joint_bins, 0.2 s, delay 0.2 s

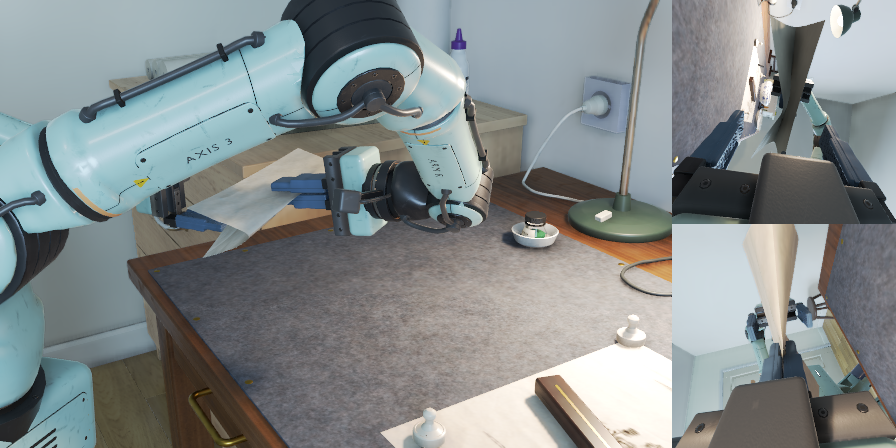R joints 77 40 48 95 32 81 -42, 310 -295 152, 21 97 -14, -3 -13 -99, 6. L joints 17 67 48 95 41 40 -42, 331 -193 145, -20 -98 0, 0 0 100, 94. Torso joints 280. Camera -534 -608 464, 89 26 -37, 27 -96 -3

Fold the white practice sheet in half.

128 128 128 128 128 128 128 18 117 135 131 124 131 118 127 255 128
